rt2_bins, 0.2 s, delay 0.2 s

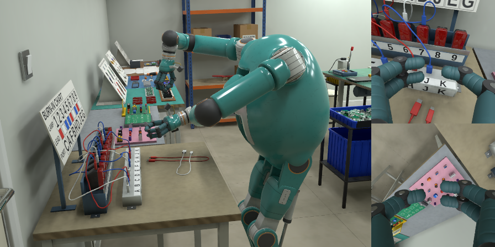R 427 -193 239, 14 -11 -98, 64 77 1, 19, tips 0 -19 130, 12 18 131, -12 18 130. L 531 35 121, 96 13 -24, 14 -99 4, 23, tips 0 20 130, 12 -19 131, -12 -20 131. Base. Camera 535 1513 587, -11 -95 -29, -99 13 -4

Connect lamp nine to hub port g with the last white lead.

0 128 128 128 128 128 128 215 128 128 128 128 128 128 128 128 128 114 122 138 102 159 135 209 128 128 128 128 128 128 128 128 128 128 128 128
